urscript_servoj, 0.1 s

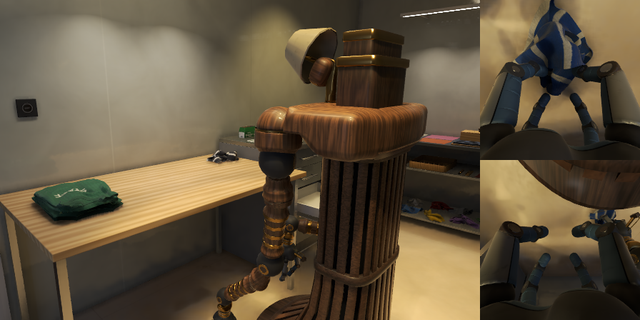R joints -38 -30 6 126 -2 -87 -12, 333 -139 379, 18 0 -98, 70 70 13, 70, tips 0 -45 179, 45 0 179, 0 45 179, -45 0 179. L joints -64 11 71 45 -11 -42 -59, 477 138 48, 12 -3 -99, -49 87 -9, 72, tips 0 46 179, 46 0 179, 0 -45 178, -46 0 179. Torso joints 88. Base. Camera -596 1129 1319, 68 -70 -22, -72 -69 0
servoj([-0.6567, -0.5293, 0.1074, 2.1929, -0.0411, -1.5155, -0.2148]) # right
rq_move(164) # right
set_thumb([0.000, -0.045, 0.179]) # right
set_index([0.045, 0.000, 0.179]) # right
set_middle([0.000, 0.045, 0.179]) # right
set_ring([-0.045, 0.000, 0.179]) # right
servoj([-1.1232, 0.1901, 1.2415, 0.7825, -0.1961, -0.7369, -1.0373]) # left
rq_move(162) # left
set_thumb([0.000, 0.046, 0.179]) # left
set_index([0.046, 0.000, 0.179]) # left
set_middle([0.000, -0.045, 0.178]) # left
set_ring([-0.046, 0.000, 0.179]) # left
set_torso([0.088])
set_base([0.000, 0.000, 0.0000])

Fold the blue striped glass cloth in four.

servoj([-1.0169, 0.2302, 1.2275, 0.6967, -0.2555, -0.6775, -1.0744]) # left
rq_move(161) # left
set_thumb([0.000, 0.045, 0.179]) # left
set_index([0.046, 0.000, 0.178]) # left
set_middle([0.000, -0.046, 0.178]) # left
set_ring([-0.046, 0.000, 0.178]) # left
